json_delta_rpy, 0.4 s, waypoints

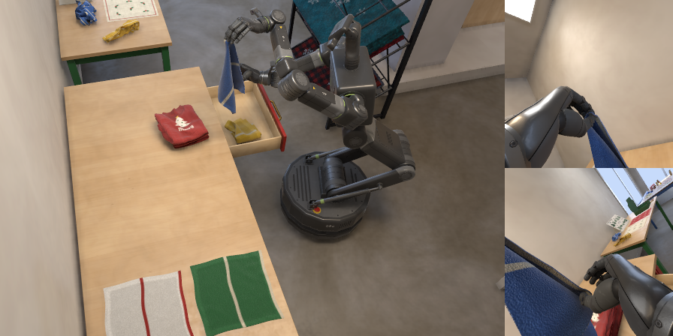R 593 52 1067, 86 50 -11, 51 -85 14, 25, tips 15 27 124, 21 67 125, 4 67 125, -13 67 122, -28 70 109. L 594 99 1301, 68 53 -50, -40 -31 -86, 0, tips 15 -46 122, 20 -59 125, 4 -58 124, -12 -54 122, -28 -55 109. Base. Camera 563 1588 2383, -4 -62 -78, -100 0 6

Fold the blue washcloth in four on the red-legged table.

{"right": {"position": {"x": 9.9, "y": 4.0, "z": -2.1}, "thumb": {"thumb_x": 0.1, "thumb_y": 0.2, "thumb_z": 0.0}, "index": {"index_x": 0.0, "index_y": -0.2, "index_z": 0.0}, "middle": {"middle_x": 0.0, "middle_y": -0.4, "middle_z": 0.0}, "ring": {"ring_x": 0.0, "ring_y": -0.4, "ring_z": 0.0}, "little": {"little_x": -0.1, "little_y": 0.2, "little_z": 0.0}}, "left": {"position": {"x": -0.1, "y": 0.1, "z": 0.1}, "thumb": {"thumb_x": 2.5, "thumb_y": -13.0, "thumb_z": -5.9}, "index": {"index_x": -0.5, "index_y": 12.8, "index_z": -4.8}, "middle": {"middle_x": -0.4, "middle_y": 2.2, "middle_z": -1.0}, "ring": {"ring_x": 0.0, "ring_y": 0.1, "ring_z": 0.0}, "little": {"little_x": 0.1, "little_y": 0.0, "little_z": 0.0}}, "base": {"forward": 0.0, "left": 0.1, "turn_left": 0.0}}
